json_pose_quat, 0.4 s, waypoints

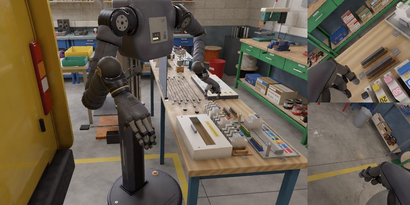R 428 -436 283, 0 0 -100, 100 0 0, 96, tips 15 -12 123, 21 106 124, 4 106 125, -13 107 122, -28 104 102. L 242 375 103, 0 0 -100, -66 -75 0, 41, tips 15 -8 125, 15 -85 126, 6 -44 74, -10 -40 66, -21 -39 59. Base. Camera 870 -843 664, -62 67 -41, 73 68 0
{"right": {"position": [0.428, -0.436, 0.283], "rotation": [0.000, -0.707, -0.707, 0.000], "gripper": 0.096, "thumb": [0.015, -0.012, 0.123], "index": [0.021, 0.106, 0.124], "middle": [0.004, 0.106, 0.125], "ring": [-0.013, 0.107, 0.122], "little": [-0.028, 0.104, 0.102]}, "left": {"position": [0.242, 0.375, 0.103], "rotation": [0.001, 0.935, -0.354, -0.001], "gripper": 0.041, "thumb": [0.015, -0.008, 0.125], "index": [0.015, -0.085, 0.126], "middle": [0.006, -0.044, 0.074], "ring": [-0.010, -0.040, 0.066], "little": [-0.021, -0.039, 0.059]}, "base": [0.000, 0.000, 0.000]}

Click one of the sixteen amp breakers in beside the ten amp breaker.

{"left": {"position": [0.241, 0.375, 0.070], "rotation": [0.000, 0.937, -0.351, 0.001], "gripper": 0.023, "thumb": [0.015, -0.021, 0.125], "index": [0.015, -0.074, 0.126], "middle": [0.006, -0.043, 0.074]}, "base": [0.000, 0.000, 0.001]}
